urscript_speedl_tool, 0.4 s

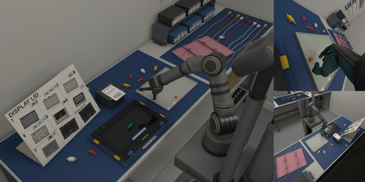R 103 1125 1167, 1 100 0, 22 0 97, 10, tips 15 24 91, 14 55 91, 6 37 62. Base. Camera 1169, 0 68 73, 100 0 0

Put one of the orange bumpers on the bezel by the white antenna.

speedl(in_tool([0.004, 0.009, 0.017, 0.01, 0.01, -0.03]), a=5)
rq_move(225)
set_thumb([0.000, 0.000, 0.000])
set_index([0.000, 0.000, 0.000])
set_middle([0.000, 0.000, 0.000])
set_base([0.000, 0.000, 0.000])
